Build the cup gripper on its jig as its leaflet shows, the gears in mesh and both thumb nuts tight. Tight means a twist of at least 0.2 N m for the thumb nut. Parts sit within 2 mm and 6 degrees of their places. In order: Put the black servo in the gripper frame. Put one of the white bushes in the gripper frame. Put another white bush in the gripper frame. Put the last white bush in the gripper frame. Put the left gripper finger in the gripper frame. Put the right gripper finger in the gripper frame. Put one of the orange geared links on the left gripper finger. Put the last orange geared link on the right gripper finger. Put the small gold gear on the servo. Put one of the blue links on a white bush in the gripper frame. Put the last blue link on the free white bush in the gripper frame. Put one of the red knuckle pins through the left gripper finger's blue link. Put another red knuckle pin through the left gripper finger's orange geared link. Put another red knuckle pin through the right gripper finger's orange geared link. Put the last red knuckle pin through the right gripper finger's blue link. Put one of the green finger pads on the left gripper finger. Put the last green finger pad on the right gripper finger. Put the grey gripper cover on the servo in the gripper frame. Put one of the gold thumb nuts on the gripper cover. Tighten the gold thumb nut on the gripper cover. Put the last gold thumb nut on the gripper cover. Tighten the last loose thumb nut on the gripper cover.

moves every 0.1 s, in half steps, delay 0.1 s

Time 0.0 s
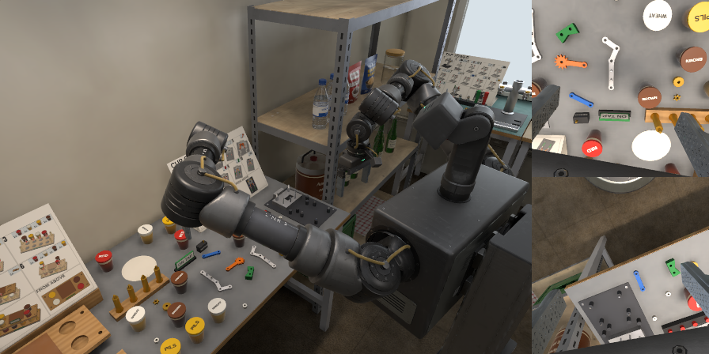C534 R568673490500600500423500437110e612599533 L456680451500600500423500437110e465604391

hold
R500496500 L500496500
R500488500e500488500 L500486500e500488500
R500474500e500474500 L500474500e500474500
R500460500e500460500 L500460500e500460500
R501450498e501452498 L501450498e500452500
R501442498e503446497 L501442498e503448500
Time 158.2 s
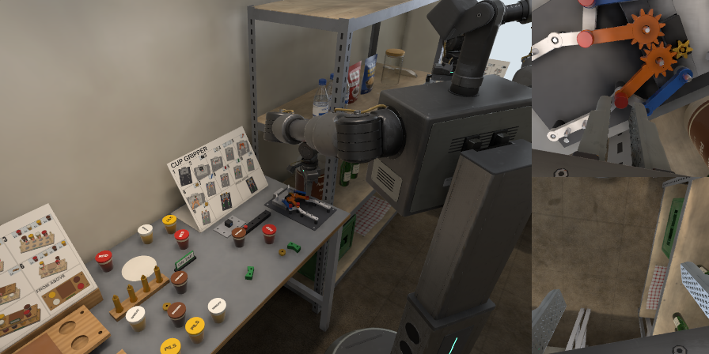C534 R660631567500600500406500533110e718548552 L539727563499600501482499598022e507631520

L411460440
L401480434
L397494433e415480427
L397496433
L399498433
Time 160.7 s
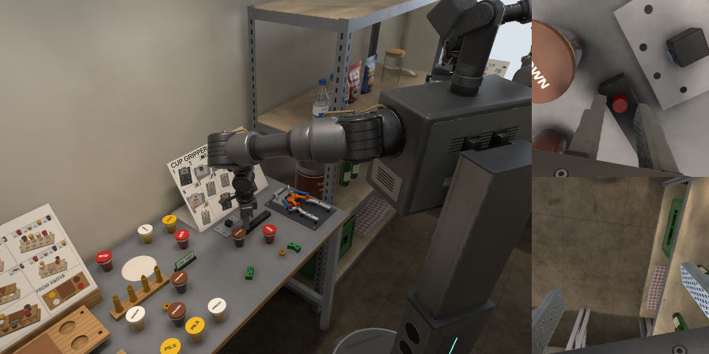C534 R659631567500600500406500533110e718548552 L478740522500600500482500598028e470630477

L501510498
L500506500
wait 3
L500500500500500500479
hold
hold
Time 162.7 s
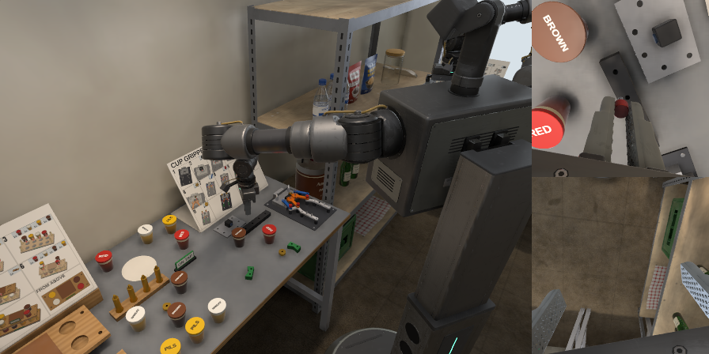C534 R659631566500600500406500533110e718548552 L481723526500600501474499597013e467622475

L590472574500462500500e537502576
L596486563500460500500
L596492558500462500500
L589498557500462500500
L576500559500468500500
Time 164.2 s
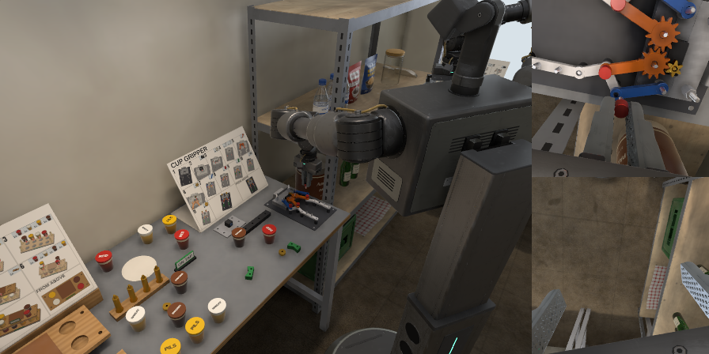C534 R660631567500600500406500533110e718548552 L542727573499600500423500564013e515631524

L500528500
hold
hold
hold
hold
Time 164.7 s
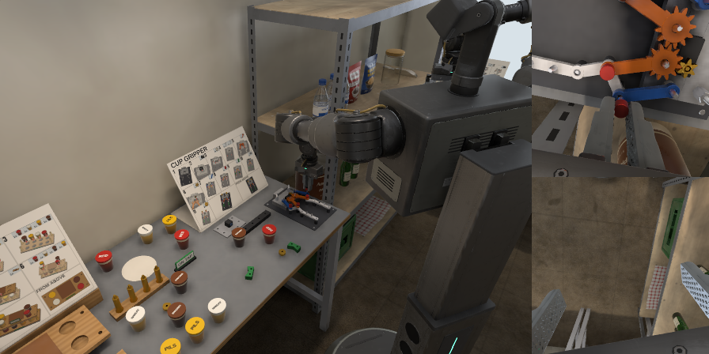C534 R659631566500600500406500533110e718548552 L543732573500600500423500564013e519635524

hold
L500502500
L501504498
L501508498
L501510498
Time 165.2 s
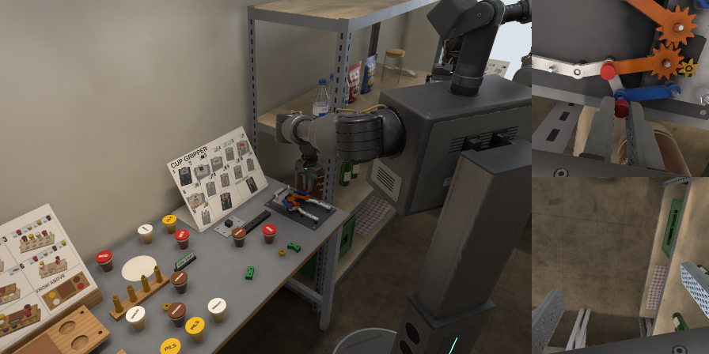C534 R659631567500600500406500533110e718548552 L543732573500600500423500564013e519635524

L500512500
L500512500
L500512500
L500512500
L500512500
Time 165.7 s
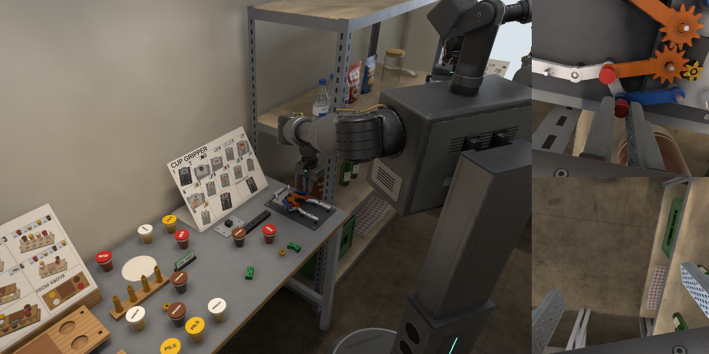C534 R659631567500600500406500533110e718548552 L543735573500600500423500564013e521637524

L500510500
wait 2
L500500500
hold
L500500500500498500515
L500500500500498500506
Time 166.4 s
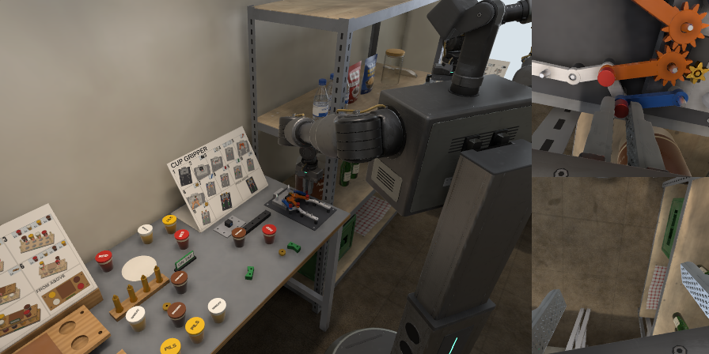C534 R659631567500600500406500533110e718548552 L543737573500600500423500564013e522638524

hold
hold
hold
hold
L500496500
L500476500
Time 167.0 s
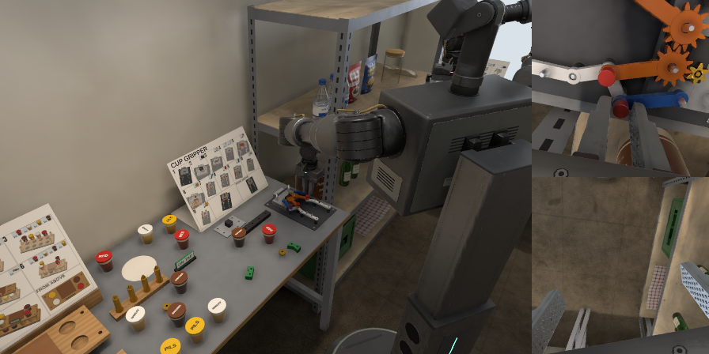C534 R659631567500600500406500533110e718548552 L543737573500600500423500563019e522638524

L498452493500500500540
L487440467500500500540
L474440432500500500539
L464454405e395466453
L462468389500498500500e400466447
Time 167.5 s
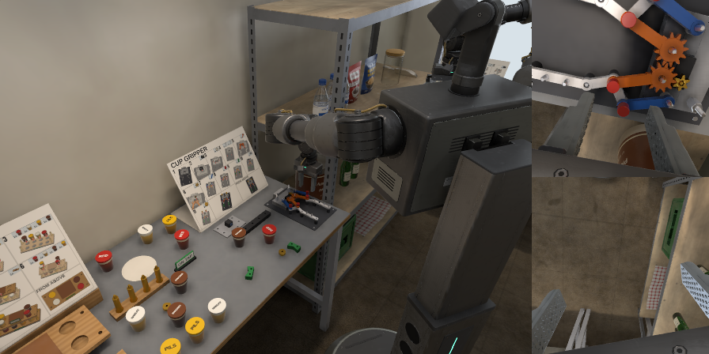C534 R660631567500600500406500533110e718548552 L540725565500600501423499563057e511633521

L466482382498496499500e410476442
L470488380497494500500e421480441
L474496378497494500500e430484441
L477498378498492499500e438492437
L476504375498492499500
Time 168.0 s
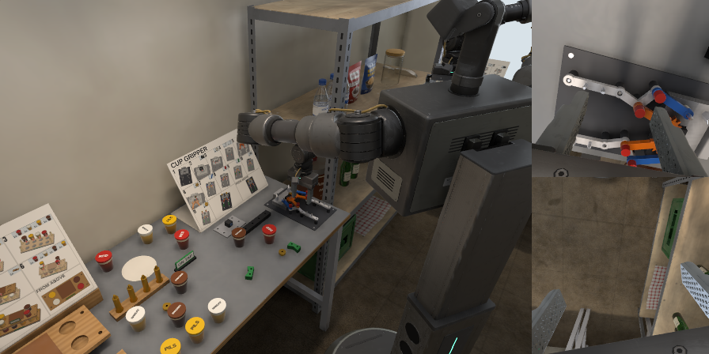C534 R660631567500600500406500533110e718548552 L533721537499600501420499560059e489627507

L477502378498494499500
L477506381
L477510384498498499500
L475522392
L476532409
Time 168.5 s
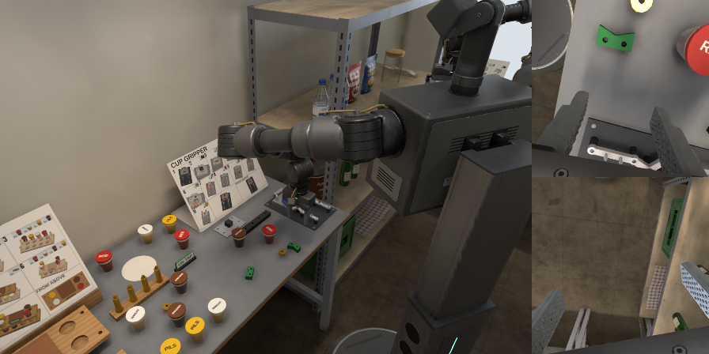C534 R659631567500600500406500533110e718548552 L527723508500600501418500557059e476629489

L482542442499500502500
L491540471
L498528493
hold
hold
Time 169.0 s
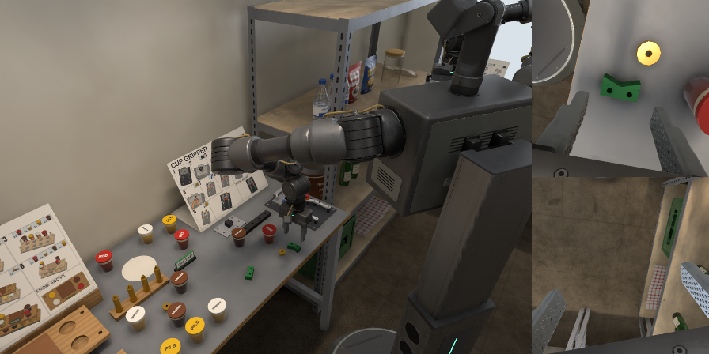C534 R659631567500600500406500533110e718548552 L524731498500600500418500557059e472635478

L500500500
hold
hold
L500518500
L502536501
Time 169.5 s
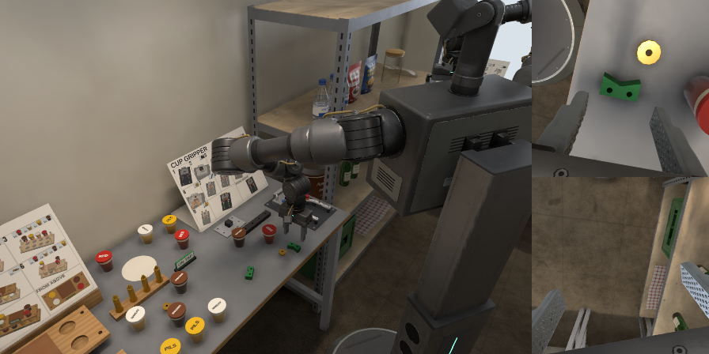C534 R659631566500600500406500533110e718548552 L524731498500600500418500557059e472635478

L502552501
L500556500
L500546500
L500532500
L502518501
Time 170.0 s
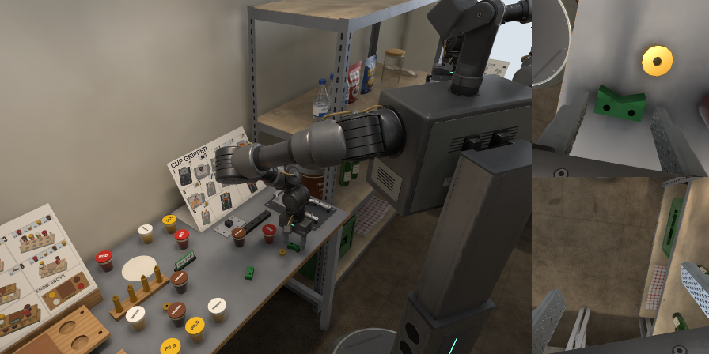C534 R659631567500600500406500533110e718548552 L524743498500600500418500557059e475641476

L500512500
hold
L500504500
hold
L500500500500498500476
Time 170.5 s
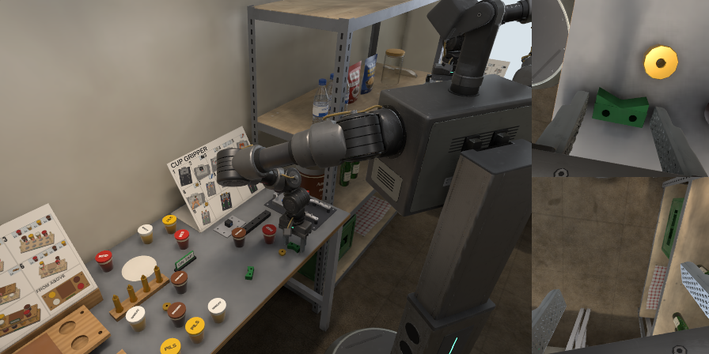C534 R659631567500600500406500533110e718548552 L524745498500600500418500557059e476643476

hold
hold
hold
hold
hold
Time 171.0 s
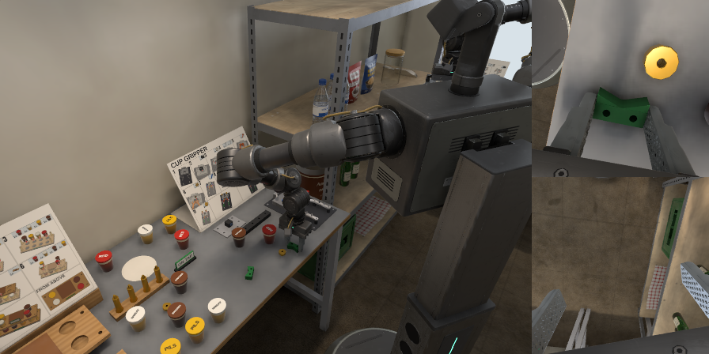C534 R659631567500600500406500533110e718548552 L524745498500600500417500556045e476643476

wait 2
L498478499
L500452500500502500500
L500424500500512500500
L503414503500526500500
L505422510500550500500
L508442518500574500500e501460535
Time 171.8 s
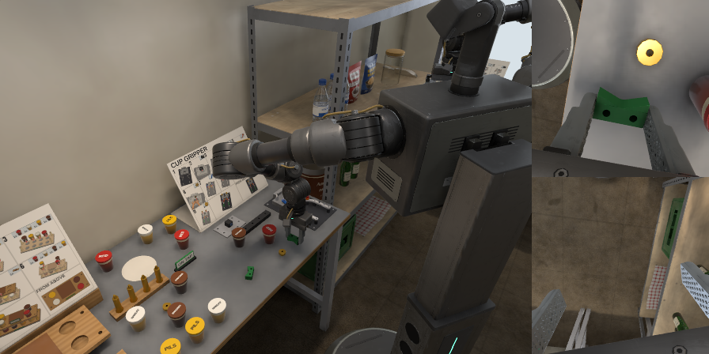C534 R659631567500600500406500533110e718548552 L524733498500600501422500562045e473636477

L513460530499588502500
L515470540499594502500
L520478544500594500500
L520484547500592500500
L520488547500590500500
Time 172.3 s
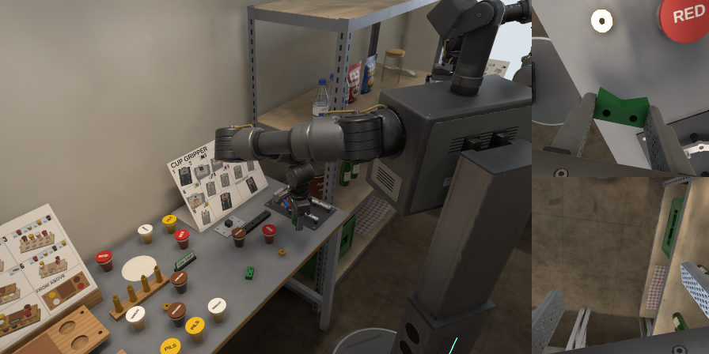C534 R659631567500600500406500533110e718548552 L528722506500600500488500599045e476629488

L521492548500592500500e526484549
L521494548500594500500
L521496548500592500500
L522498551500592500500
L522500551501592498500
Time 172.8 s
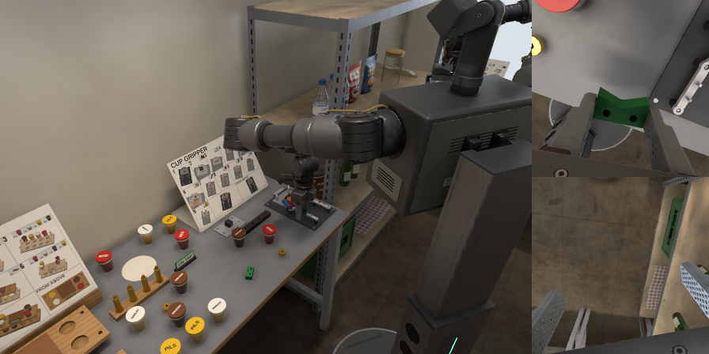C534 R659631567500600500406500533110e718548552 L532720517500600500556500583045e481627497

L521502548501592498500
L521504548500592500500e529488539
L521506548502592501500e535488542
L521510548502594501500e537490540
L521516545500594500500
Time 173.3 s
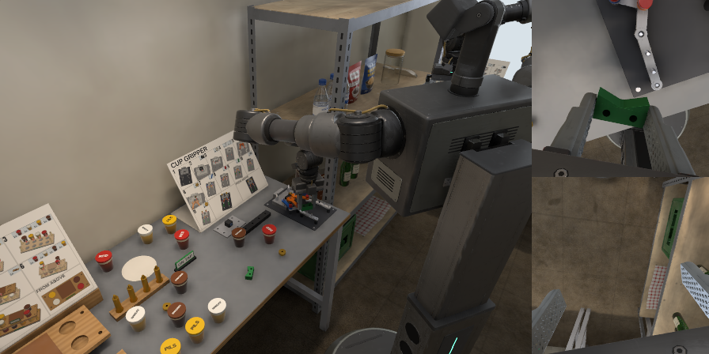C534 R659631567500600500406500533110e718548552 L538721530500600500599500513045e490624509

L520520544500594500500
L516530536501594498500
L512538526501586498500
L504544514500560500500
L502540507
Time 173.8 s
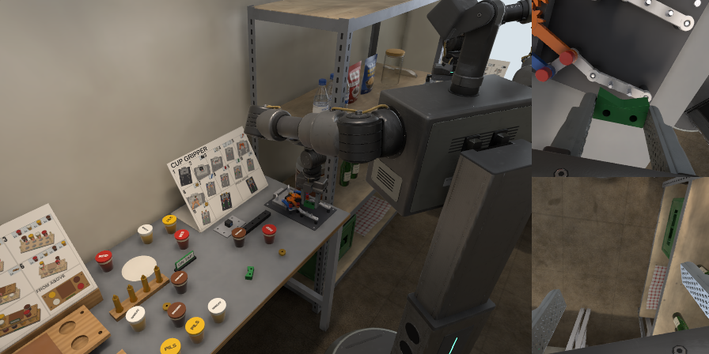C534 R660631567500600500406500533110e718548552 L542727539500600500584500446045e496626514

L500528500500506500500
hold
hold
hold
L500500497
L500500497500502500500
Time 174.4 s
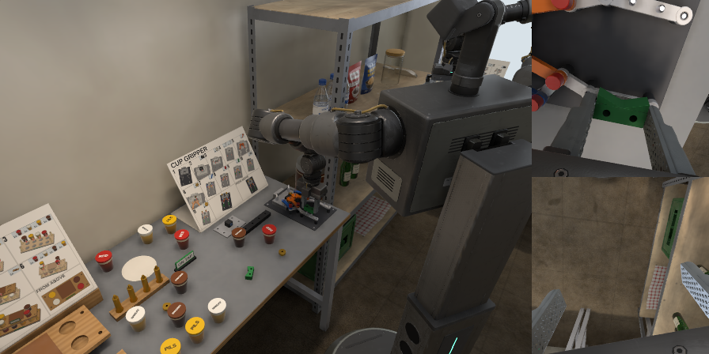C534 R659631567500600500406500533110e718548552 L542733539500600500577500437045e499629515

L500502497
L501506498
L501508498
L500510500
L498510499
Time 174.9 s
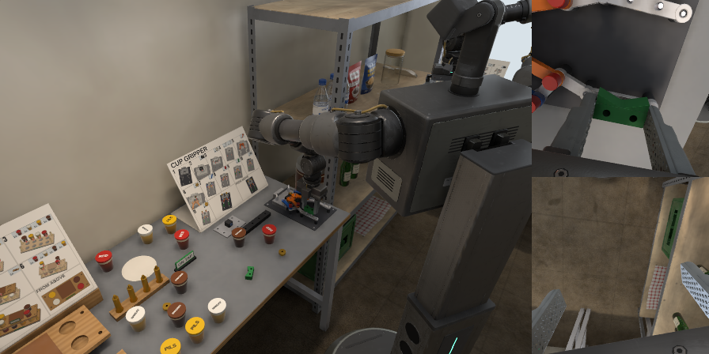C534 R659631567500600500406500533110e718548552 L542734539500600500577500436045e499630514

L498512499
L498516499
L499500502
L500500500
hold
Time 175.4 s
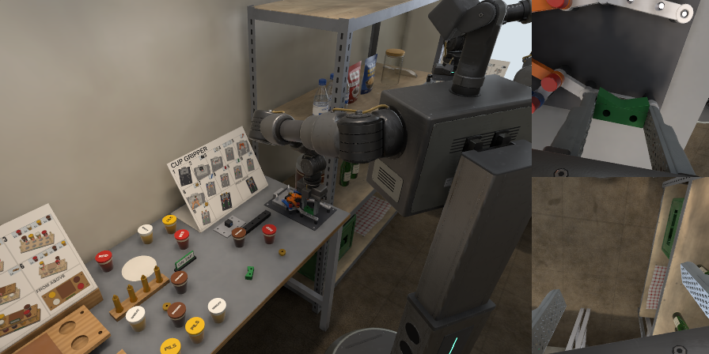C534 R660631566500600500406500533110e718548552 L542734539500600500577500436045e499630514

hold
hold
hold
L498496499
L498490499
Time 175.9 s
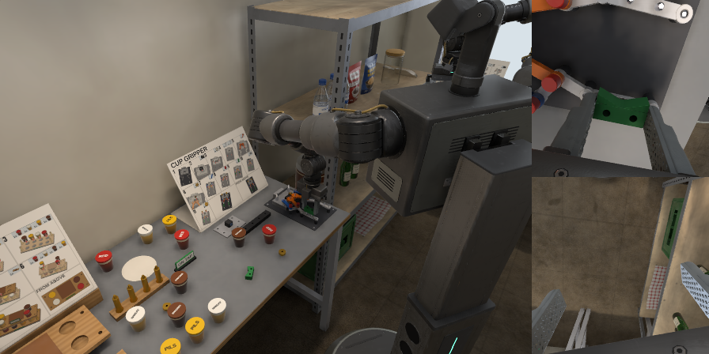C534 R660631566500600500406500533110e718548552 L542734539500600500577500436045e499630514

hold
L500494500
hold
hold
hold
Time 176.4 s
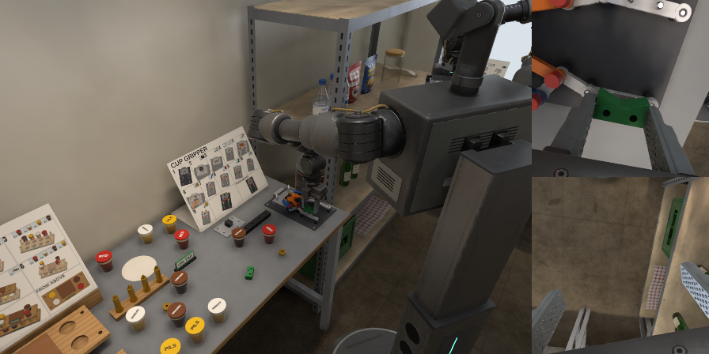C534 R659631567500600500406500533110e718548552 L542733539500600500577500436045e498629514

hold
L498502499
L500504497
L500508497
L500510500
L500510500
L500510500
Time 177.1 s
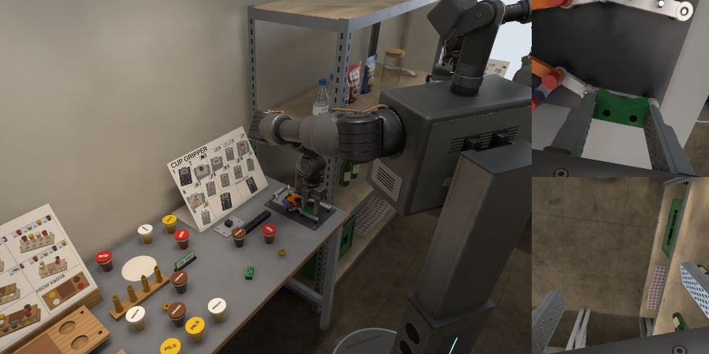C534 R659631567500600500406500533110e718548552 L542734539500600500577500436045e498630514

L500510500
L500510500
L500508500
L500506500
L500504500
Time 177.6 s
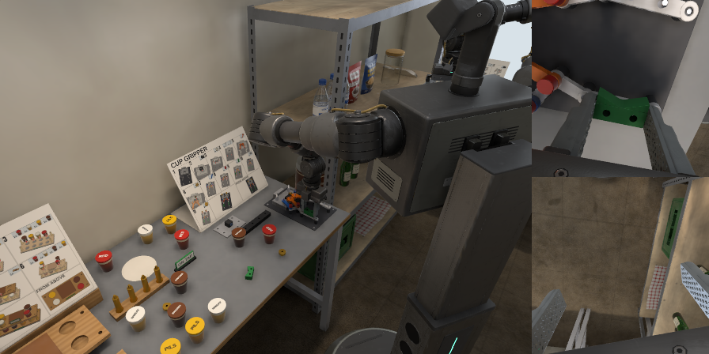C534 R659631567500600500406500533110e718548552 L542737539500600500577500436045e499631514

hold
hold
L500500500500502500515
L500500500500502500506
hold
hold
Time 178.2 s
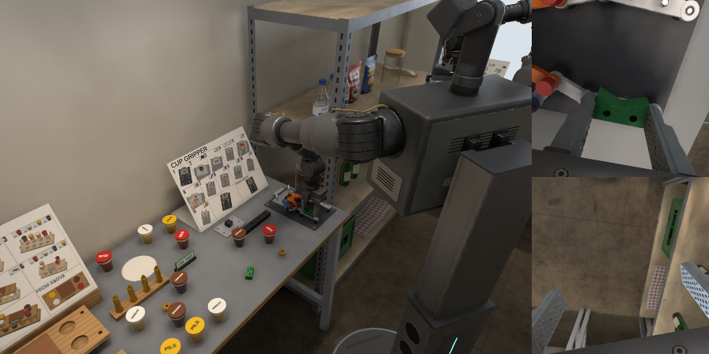C534 R659631567500600500406500533110e718548552 L542737539500600500576500435052e499632514

L501488498
L500468497
L489444488500486500508
L472432468500462500500
L451436441500438500500
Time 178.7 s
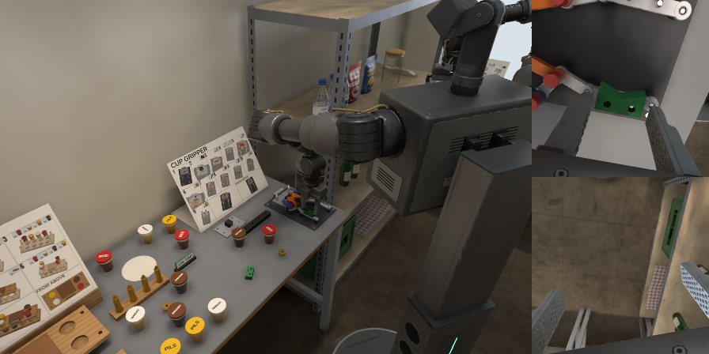C534 R660631567500600500406500533110e718548552 L541730537500600500580500440059e494626512

L432458416500424500500
L420478400500418500500
L417492395498418499500e417492395
L417498395498418499500e423490387
L418500396498418499500
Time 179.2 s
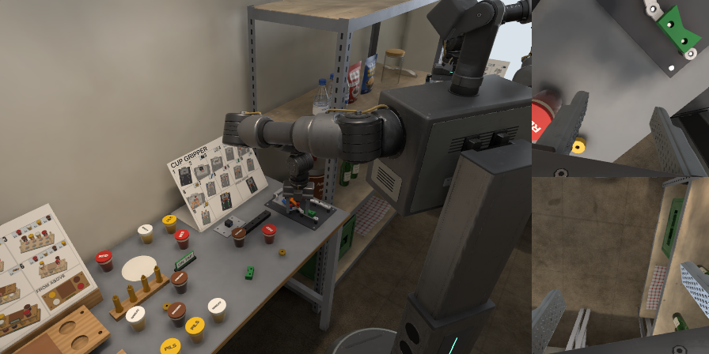C534 R659631567500600500406500533110e718548552 L526722519500600501600500493059e478623495

L418500396500418500500
L418500399500418500500
L417502398499418502500
L420502397498418499500
L418504396500418500500
